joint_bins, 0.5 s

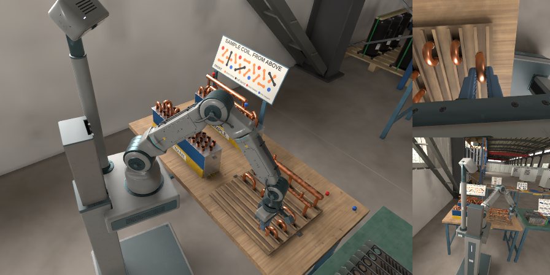R joints 35 41 -14 101 14 40 20, 427 -373 92, 0 0 -100, -97 -23 0, 15. Torso joints 536. Base. Camera -142 -850 1097, 38 67 -64, 89 -45 6

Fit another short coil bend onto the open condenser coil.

107 92 140 170 107 119 100 0 128 128 128 128
